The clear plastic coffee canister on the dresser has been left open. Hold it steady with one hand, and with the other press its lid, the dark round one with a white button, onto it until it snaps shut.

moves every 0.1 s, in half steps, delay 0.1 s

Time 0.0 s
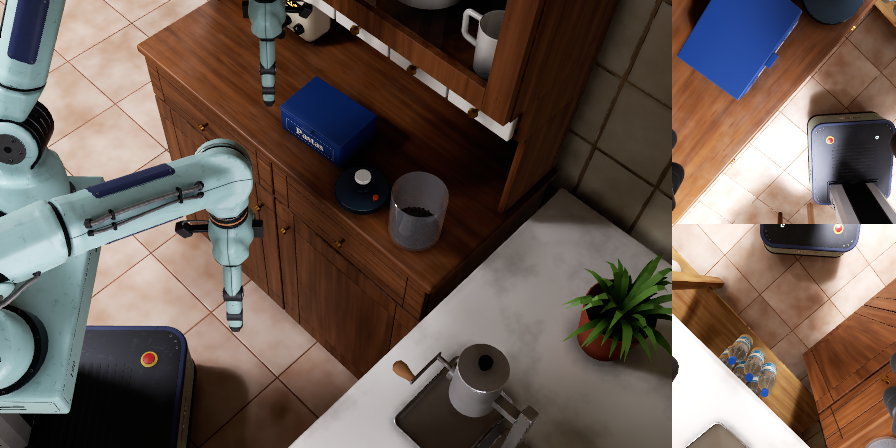C557 R457798416500600500501500600152t500408677i515590678m485590678e382716369 L466795536500600500499500400153t500592677i515409678m485409678e378718533

hold
R506502503501498497500t500504500i500497500m500497500 L502502499499502498500t500496500i500504500m500504500
R514506508503496494500t500505500i500495500m500495500 L507508496498504496500t500495500i500505500m500505500
R528516517508490489500 L515518490498508492500t500495500i500505500m500505500
R544524526511484483500t500504500i500496500m500496500 L524528485496514489500t500496500i500504500m500504500
R555532534514480476500t500504500i500496500m500496500 L532534483494518485500t500496500i500504500m500504500
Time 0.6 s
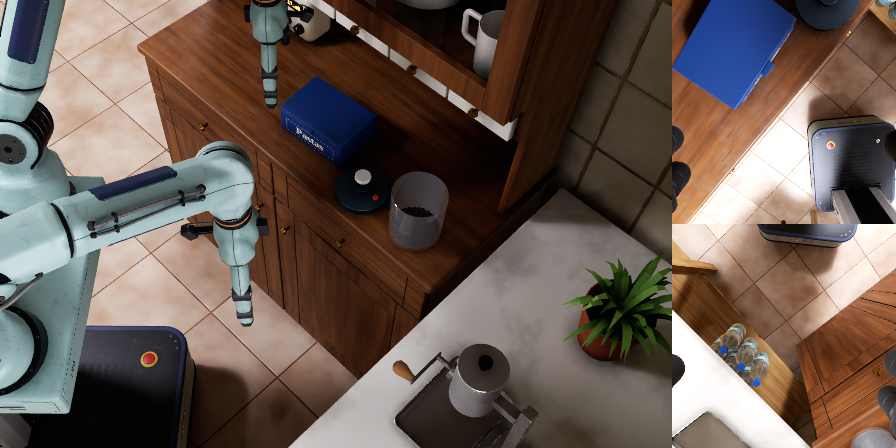C557 R462800418506600504496496600149t500413677i515585678m485585678e383717369 L469797535504600499495499400150t500587677i515415678m485415678e378718533

R561534540515478473500t500503501i500498501m500498501 L533538482496518484500t500497501i500503501m500503501
R563536540517476472500t500514504i500489503m500489503 L533538482495518482500t500485504i500512503m500512503
R565536539516476471500t500500499i500499499m500499499 L534538479495520482500t500499500i500501500m500501500
R564538538518476470500t500507502i500494501m500494501 L533540482495520482500t500493501i500506501m500506501
R565536539519476471500t500518502i500486502m500486502 L533540482492520482500t500485502i500512502m500512502
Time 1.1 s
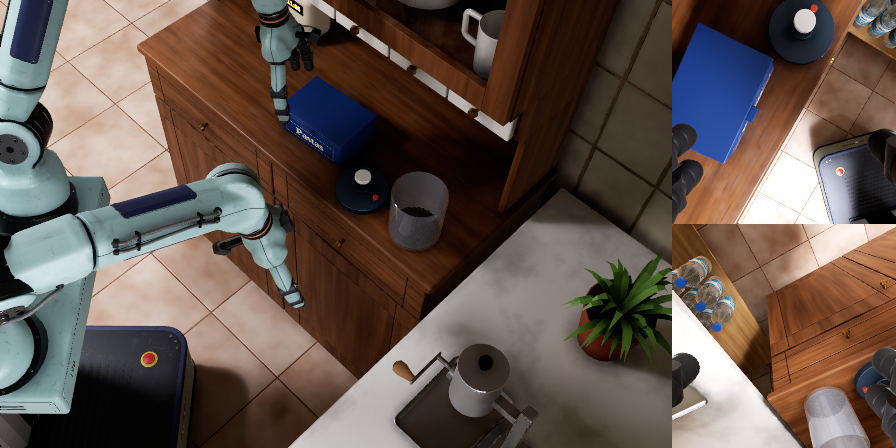C557 R479810429526594520473487596133t500422679i515577680m485577680e389720368 L478807530517598492477497403133t500578679i515423680m485423680e379719535

R565538539517476472500t500496499i500504499m500504499 L532540480492520482500t500505498i500496498m500496498
R565538539516478471500t500491497 L533540482494520481500i500493498m500493498
R563538540518478470500i500511497m500511497 L533542482495520482500
R562538539519476471500 L533542482493518483500
R564540538519476471500 L533542482493518483500
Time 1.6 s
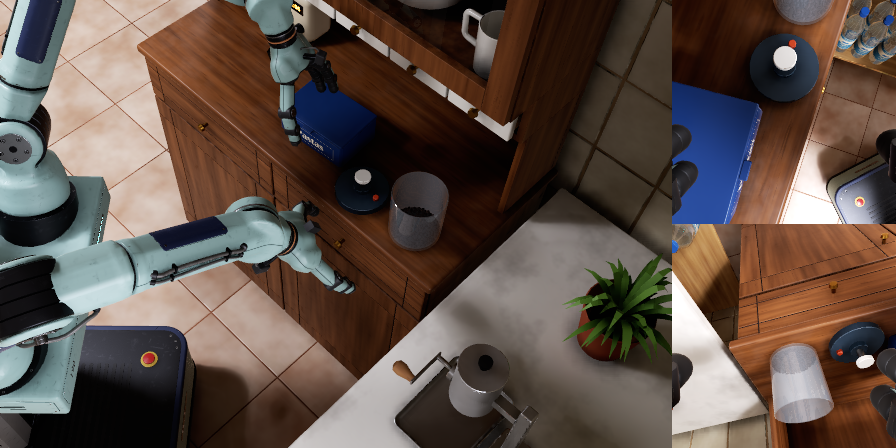C557 R496819440541582540450483585140t500418677i515581679m485581679e399727365 L487818524530594483459496409141t500583677i515420679m485420679e382722537

R567542538518476470500 L533542482494520481500
R566542541518476470500 L532542483494520481500
R563544540517476472500 L532542483495520482500
R560542538517478472500 L529542482493518483500
R556540535516480475500 L527540483494518485500
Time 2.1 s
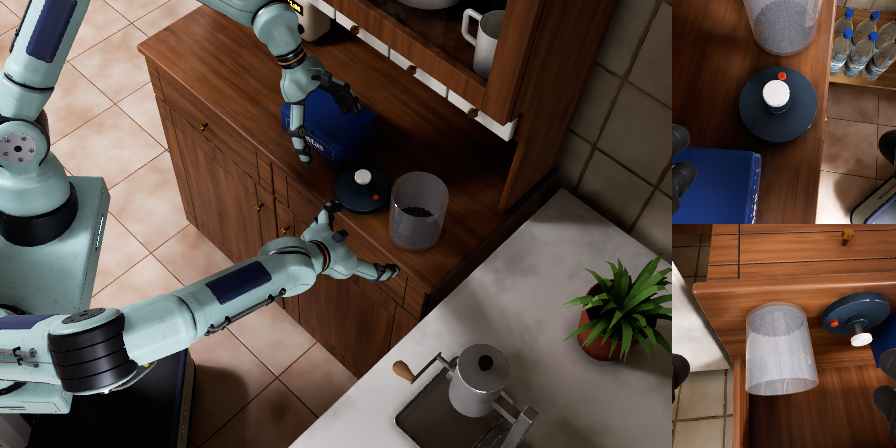C557 R513830452548563561429486569142t500417677i515581678m485581678e417747356 L496830519540587472443500418142t500583676i515419678m485419678e388728542

R551536534514482476500 L523536487494516485500
R544534530513482479500 L520534487495514487500
R541534528513484479500 L518532488496514489500
R540534526512484480500 L518530488496514489500
R535534526512486480500 L516530491494512489500
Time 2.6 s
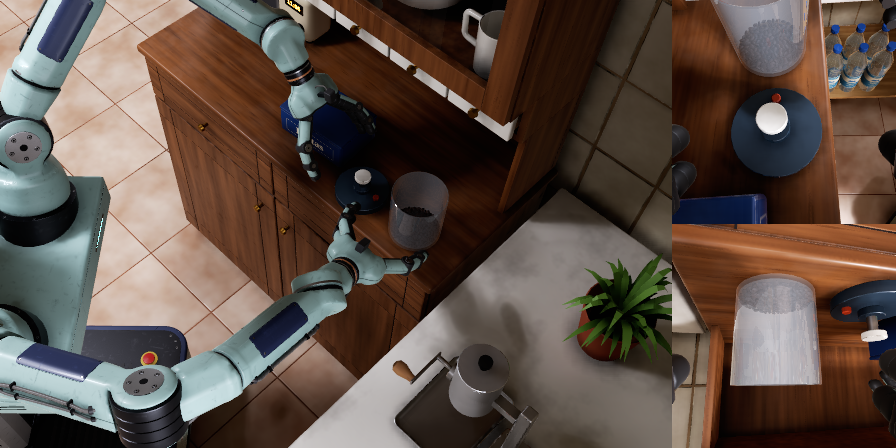C557 R525839460547546575417494555142t500417677i515581678m485581678e431779348 L502839515545581462432504427142t500583676i515419678m485419678e394736550

R530532525512488484500 L512530493494510489500
R519526517508490489500 L508522493498508492500
R510516510505494493500 L504512495499504494500
hold
hold
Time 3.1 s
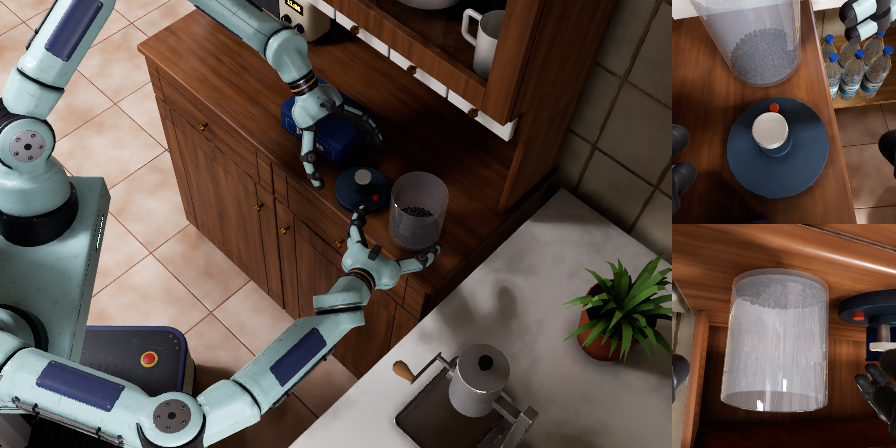C557 R531845465544536582412500547142t500417677i515581678m485581678e435806349 L505844514548577457427507432142t500583676i515419678m485419678e397744556

hold
hold
R506506511t500503500i500498500m500498500 L505512504500506500500t500497500i500502500m500502500
R514514525t500502500i500499500m500499500 L514526508500510500500t500495501
R525526541t500510502i500493502m500493502 L524544510500516500500t500488503i500507502m500507502
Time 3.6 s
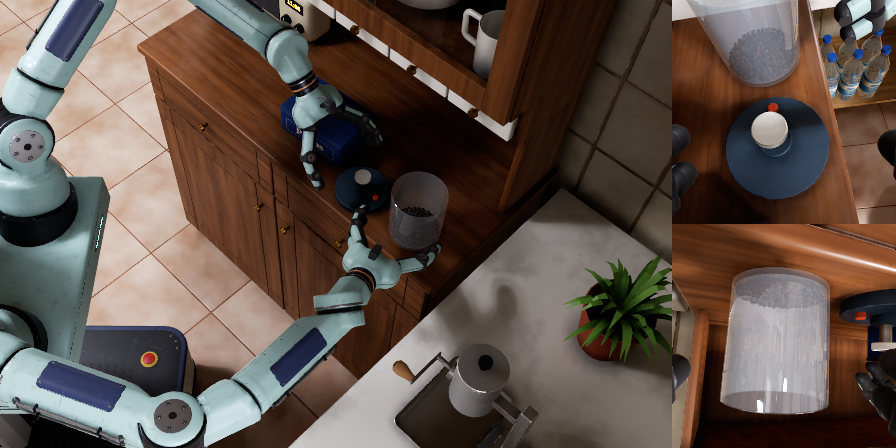C557 R531846467544536582412500547140t500418677i515580678m485580678e435808350 L505846514547576456425507434140t500582677i515420678m485420678e398745557

R532530551500498500500t500501500i500499500m500499500 L528554501498520501500t500499500i500501500m500501500
R534532554t500502500i500498500m500498500 L528558489500522500500t500494501i500505501m500505501
R532530551t500513502i500489502m500489502 L528554480500520500500t500505499i500498499m500498499
R526526543t500498499i500501499m500501499 L522544478500516500500t500504499
R522518536t500501500i500499500m500499500 L517534481500512500500t500503499i500498499m500498499
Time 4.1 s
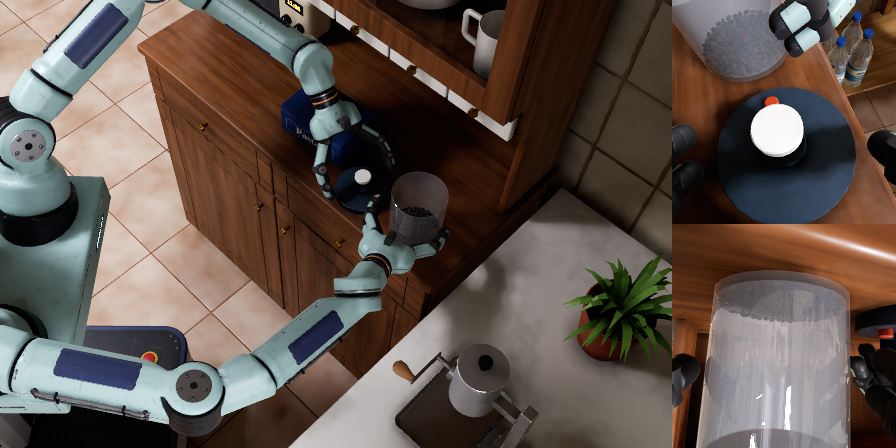C557 R539854480543536583411500546123t500428678i515573680m485573680e440817366 L512860512538577448415506448131t500577678i515424679m485424679e409761560

R515512524t500508500i500493500m500493500 L510522485t500498500i500500499m500500499
R510508515500500500500t500526502i500480502m500480502 L506512490t500487502i500509502m500509502
Rt500497499i500502499m500502499 L503504494t500498500i500502500m500502500
R499502503t500493498i500504498m500505498 Lt500494500i500505501m500505501
Rt500490497i500506498m500508498 Lt500487501i500509501m500509501
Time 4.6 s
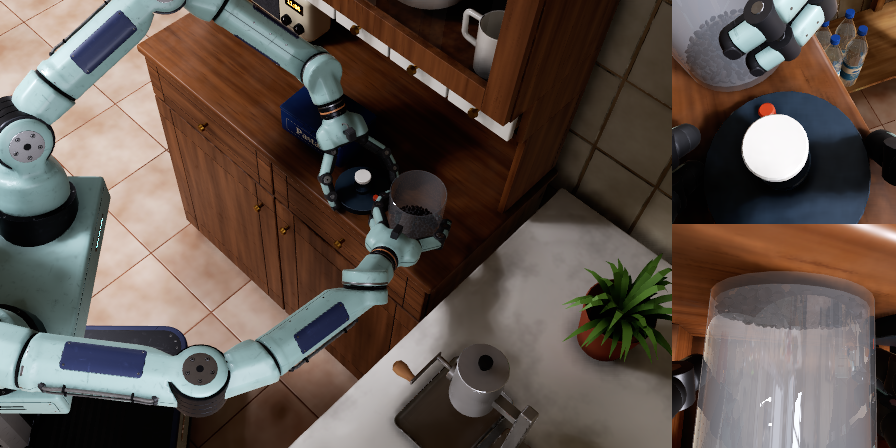C557 R542856485543536583411500546115t500432678i515570679m485568680e441820376 L515864509536577446413507451125t500574678i515427679m485426679e413767559

Rt500497499i500501499m500502499 Lt500482501i500513501m500513501
Rt500504500i500497500m500496500 Lt500470501i500520502m500522502
Rt500509500i500492500m500492500 L502502504500500500500t500468500i500518501m500523502
Rt500507500i500489500m500489500 Lt500468500i500514501
Rt500507500i500495500m500495500 Lt500463496i500514497m500529499
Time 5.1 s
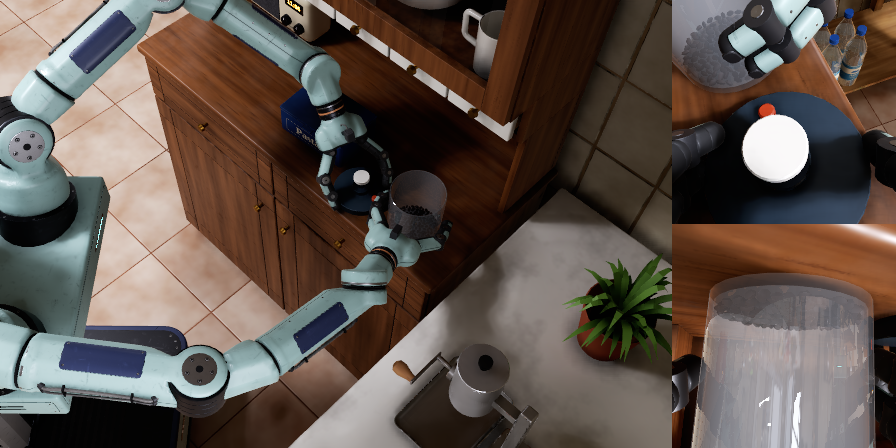C557 R542856485543536583411500546114t500431677i515568678m485567678e441820375 L514864508536577446413507452108t500569678i515446681m485431679e413767559

Rt500496500i500499500m500499500 Lt500462496i500514497m500530499
Rt500510501i500491501m500492501 Li500515497
Rt500523501i500480501m500481501
Rt500536499i500472500m500474500
hold
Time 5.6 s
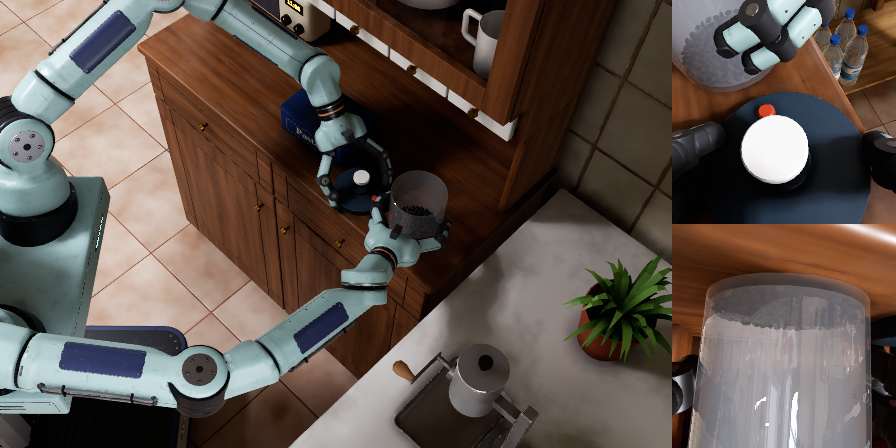C557 R542856484543536583411500546109t500432677i515565678m485563678e441820375 L514864508536576447413507452108t500568677i515446680m485431679e413766559

Rt500537497i500471499m500472498
hold
Lt500466498i500518499m500533500
L500498500
L498488501500496500500
Rt500534497i500472499m500474498 L498474501500490500500
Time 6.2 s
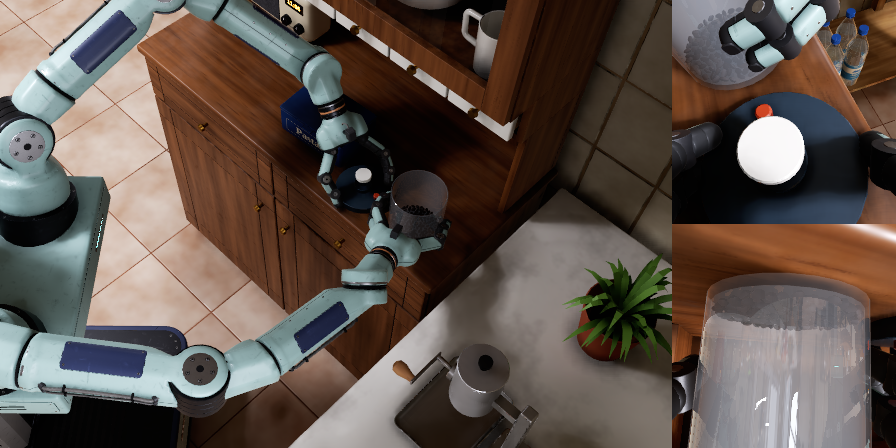C557 R542856485543536583411500546108t500433677i515564678m485563678e441820375 L514864509536577446413507451107t500566677i515444679m485429678e413767559

L496450500500482500500
Rt500532498i500473499m500475499 L495430503500474500500
Rt500531498i500475499m500476499 L493418504500468500500
Rt500529498i500476499m500477499 L494412501500466500500
Rt500528499i500477500m500478500 L496410497501466502500
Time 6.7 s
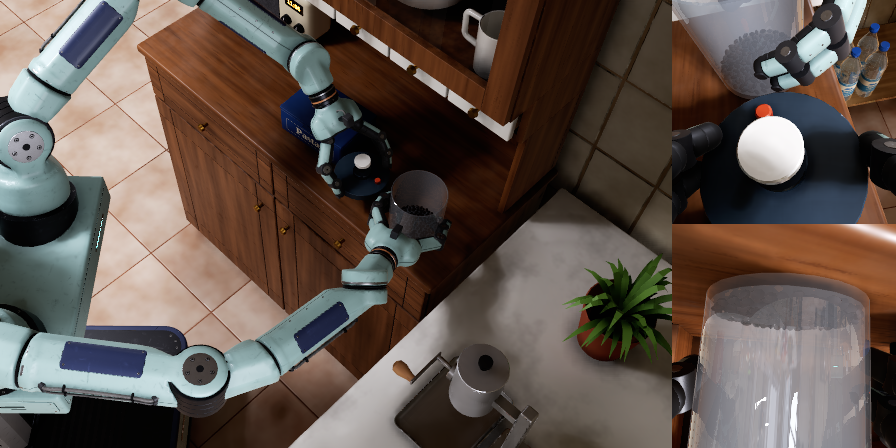C557 R542856485543536583411500546108t500433677i515564678m485562678e441820375 L514850510545576454424507436107t500566677i515444679m485429678e406753555

Rt500528499i500478500m500479500 L501412493501466502500e464424447
Rt500527500i500479500m500481500 L514424481500468500500e478442444
Rt500525500i500480500 L528440468502468499500e496456436
Rm500482500 L539458455502470499500e512470427
Ri500481500 L543472449500472500500e524480423
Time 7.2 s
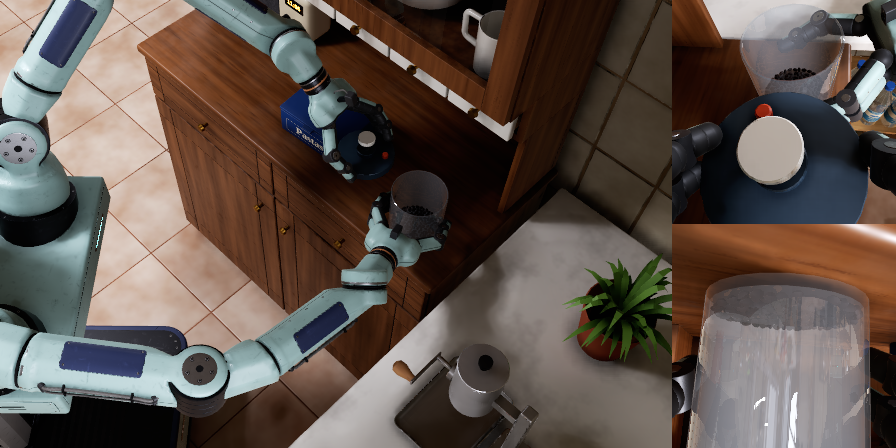C557 R542856485543536583411500546108t500432677i515564678m485562678e441820375 L516830507557577470446506416107t500566677i515444679m485429678e400735541

L543486449501474502500e529488420
L541492454500476500500
L535498460502478499500
L524500473502484499500
L514498483
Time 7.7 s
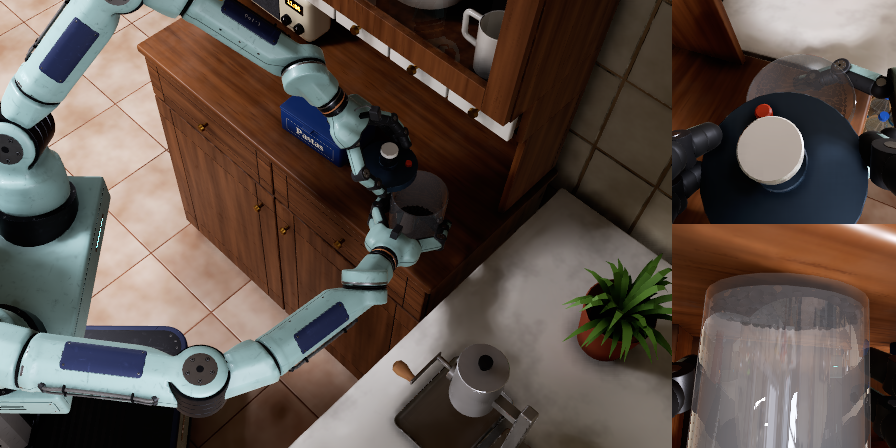C557 R542857485543536583411500546108t500432677i515564678m485562678e441820375 L527826495562577483467506406107t500566677i515444679m485429678e406732521

L505500497500496500500
hold
L499500498
hold
L507500496
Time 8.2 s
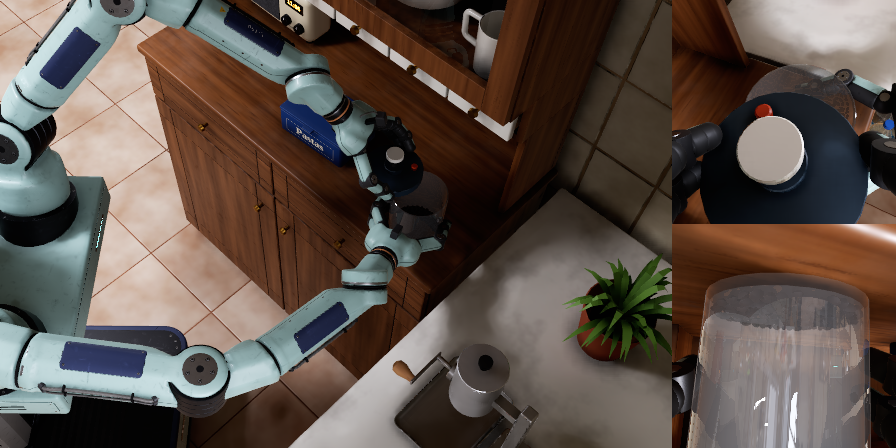C557 R542857485543536583411500546108t500432677i515564678m485562678e441820375 L529826493563577486471506405107t500566677i515444679m485429678e408732517

L523502487
L541502475
L558504464
L559510463
L544514471
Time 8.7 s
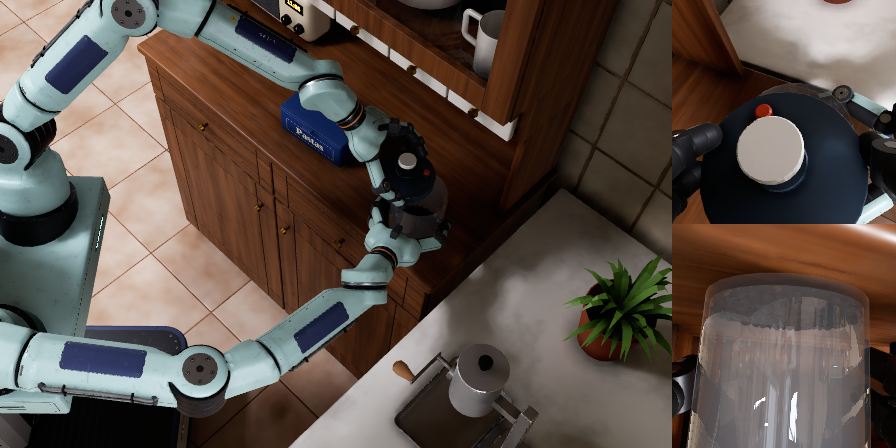C557 R542856485543536583411500546108t500432677i515564678m485562678e441820375 L537826489562577486471506405107t500566677i515444679m485429678e414737513

L524516485
L509514495
L502516499
L498514501
L498514501
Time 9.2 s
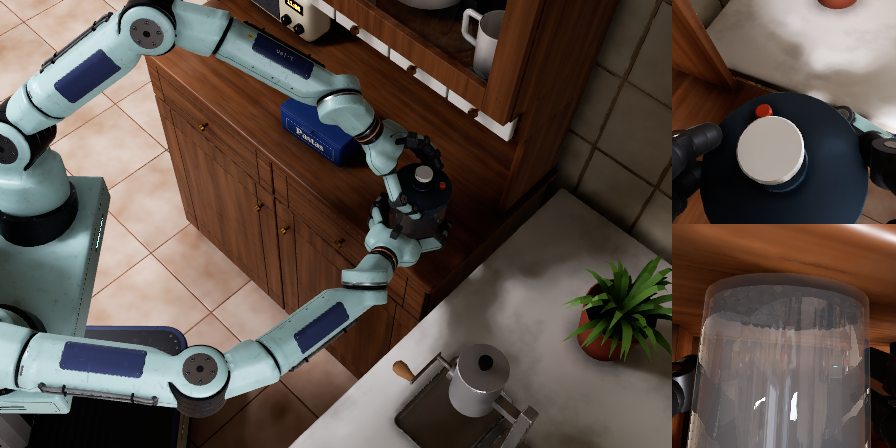C557 R542856485543536583411500546108t500432677i515564678m485562678e441820375 L543830484562577486471507405107t500566677i515444679m485429678e419742509

L500518500
L500526500500500500500
L500536500
L500544500t500465497i500517499m500532500
L500552500
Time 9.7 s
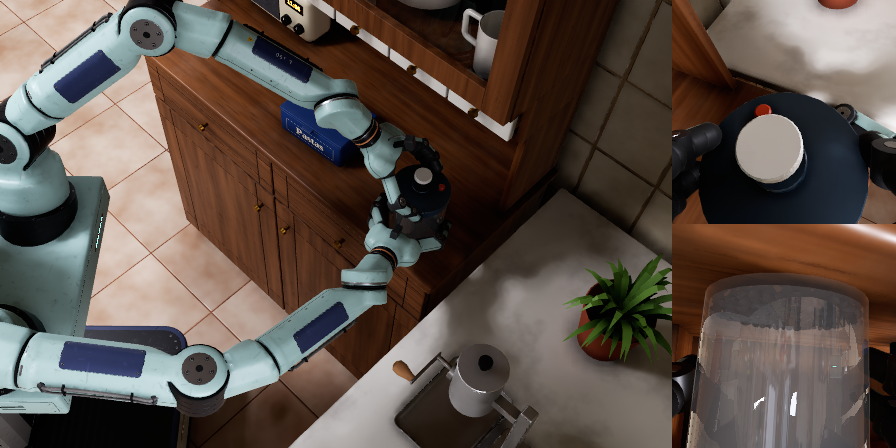C557 R542856485543536583411500546108t500432677i515564678m485562678e441820376 L543832484564575486471507405107t500565677i515443680m485429678e420742509

L501556502
L500556504
hold
hold
L500538504501500506500
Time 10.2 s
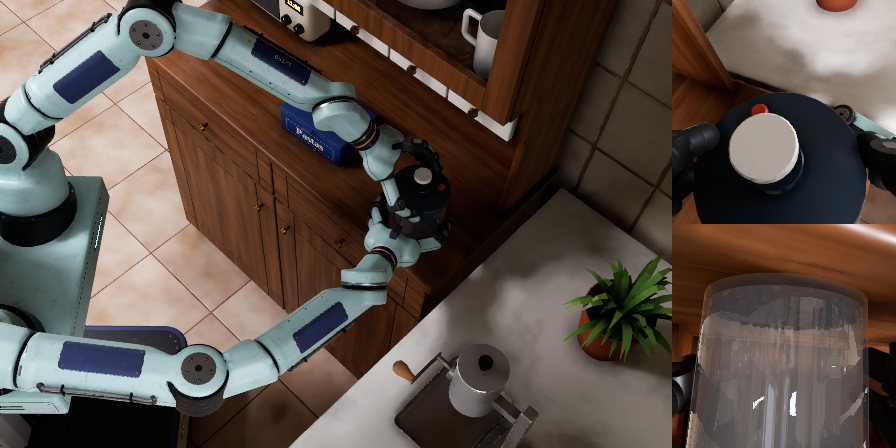C557 R542856485543536583411500546108t500432677i515563678m485561678e441821376 L543832484565574486471507405107t500563676i515442679m485427677e420743509

L501522502500500504500
L501512502499500503500
L500502500500500500500
L500496500
L500490500
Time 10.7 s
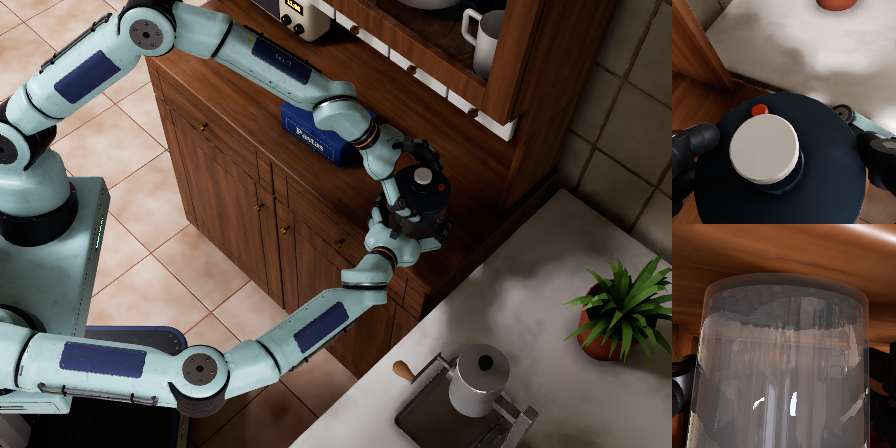C557 R542857485543536583411500546108t500432677i515563678m485562678e441820375 L543832484565575486471507405107t500563676i515442679m485427677e419742509

hold
Rt500527499i500481500
hold
L500492500
Rt500520500i500485500m500486500 L500494500t500475499i500514499m500525502
Rt500507500i500495500m500495500 L500498500t500492500i500505500m500508501
Rt500499500i500501500m500501500 L498502501t500501500i500499500m500499500
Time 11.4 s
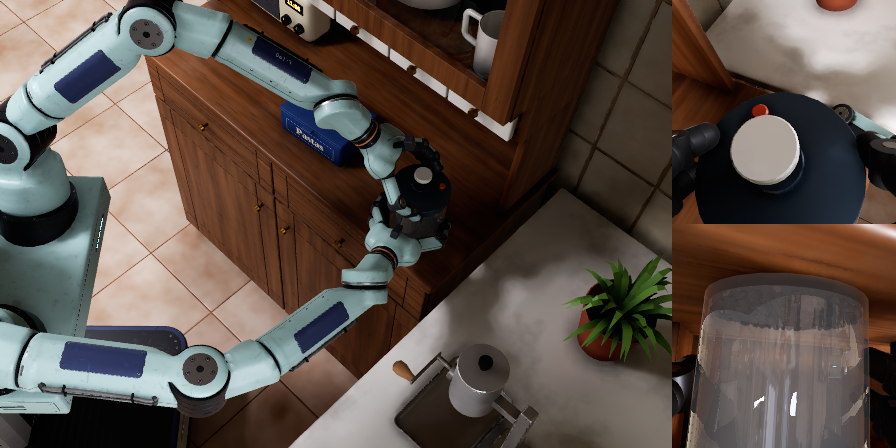C557 R542856485543536583411500546108t500432677i515564678m485562678e441820375 L543832484564575486471507405107t500564677i515442680m485427677e419742509

L498502501
Ri500501500m500501500 Li500498500m500499500
Rt500500501i500501500m500501500 Lt500500501i500498500
Rt500498500i500503500m500503500 Lt500502500i500496500m500497500
Rt500495500i500507500m500508500 Lt500508500i500490500m500494501
Rt500493499i500509500m500510500 Lt500513499i500486499m500492501
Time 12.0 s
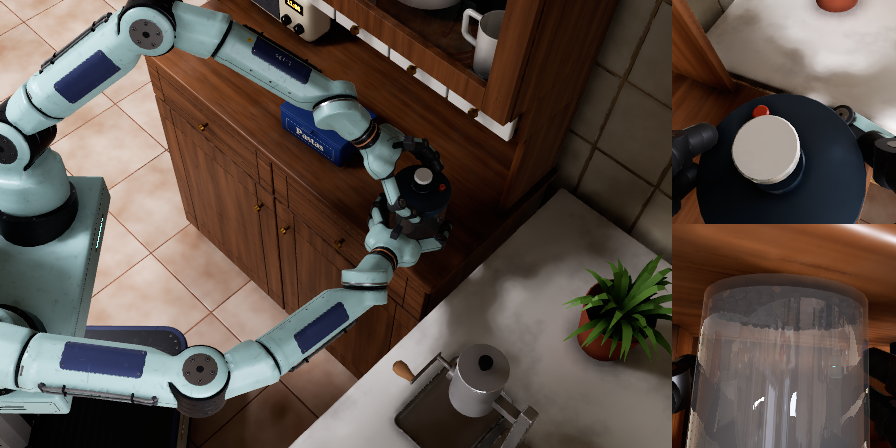C557 R542857485543536583411500546114t500429677i515566678m485564678e441820375 L543832484565575486471507405113t500567677i515440680m485424677e419742509

Rt500494500i500508500m500509500 Lt500512500i500486499m500493501
Rt500497500i500504500 Lt500506500m500498501
Li500495499m500501500
Rt500501500 Lm500503500
Lm500503500
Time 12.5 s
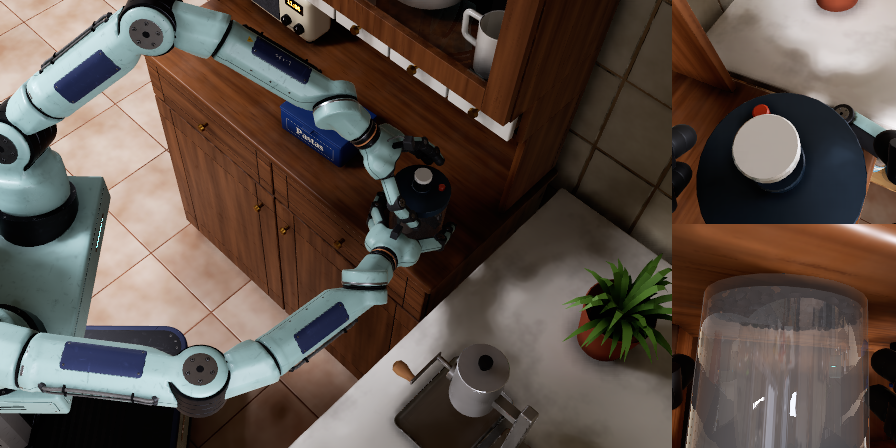C557 R542857485543536583411500546130t500422677i515575678m485575678e441820375 L543832484565575486471507405137t500579677i515424679m485416678e419742509

R499498498i500501500m500501500 L498498501t500502500i500497500m500501500
R492494486t500496500i500505500m500505500 L489488501t500504500i500495500m500498500
R483486468t500494500i500506500m500506500 L475474505i500496500m500499500
R469472440i500505500 L450456509
R457464418 L429446516m500501500
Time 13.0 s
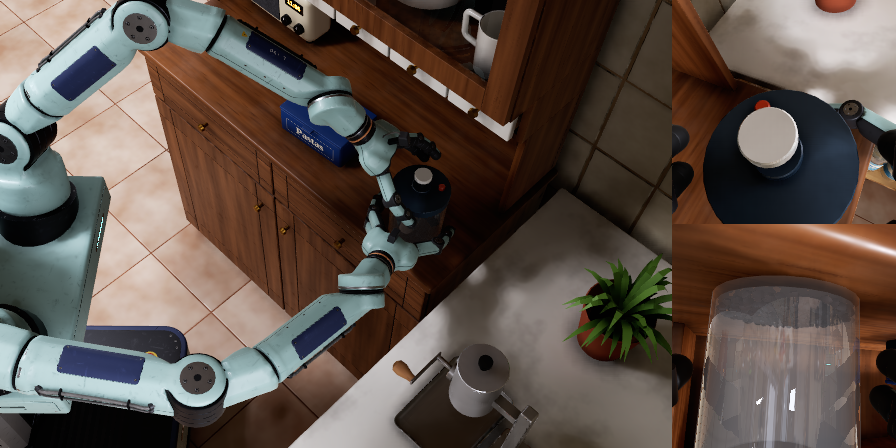C557 R540855480543536583411500546139t500418676i515580678m485580678e440819371 L540828485565575486471507405143t500583677i515419678m485417678e417739509

R452460410m500501500 L415446520m500501500
R455464418 L417458519
R465474437500498500500 L435472515
R478482460 L459486509
R490492482 L482496505
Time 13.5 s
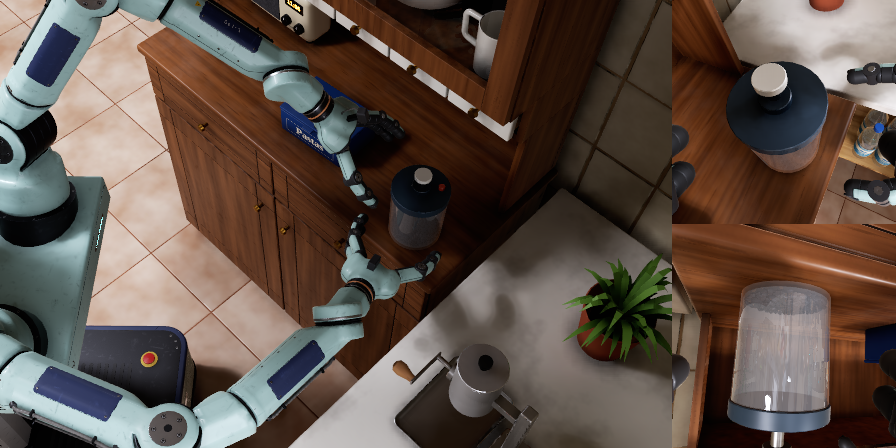C557 R529846460544536583412500547142t500417676i515582678m485582678e433809346 L520817489565574486471507405143t500583676i515419678m485418678e399724514

L494500501
hold
hold
hold
hold
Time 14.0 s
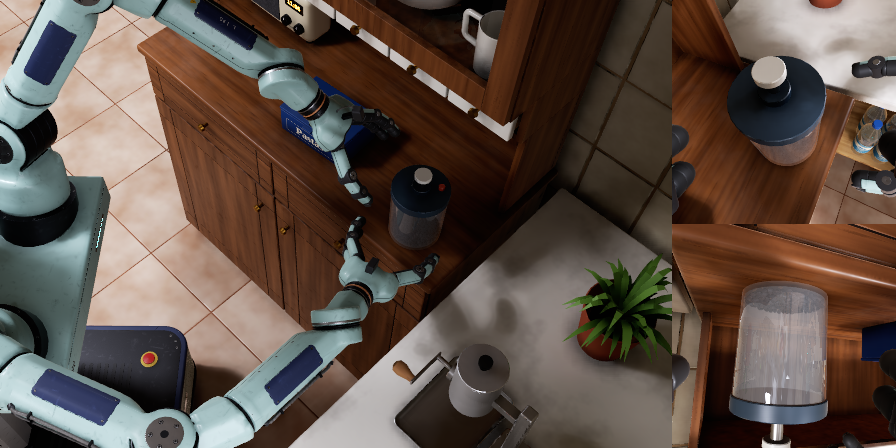C557 R529845459543536583411500546142t500417676i515582678m485582678e432809343 L519817489565575486471507405143t500583677i515419678m485418678e397723514

hold
hold
hold
hold
hold
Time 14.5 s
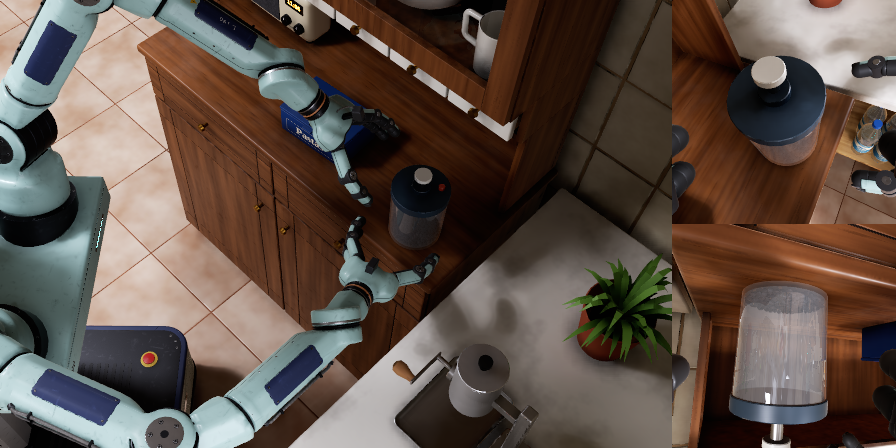C557 R529845459543536583411500546142t500417676i515582678m485582678e432809343 L519817489565575486471507405143t500583677i515419678m485418678e397723514

hold
hold
hold
hold
hold
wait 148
done
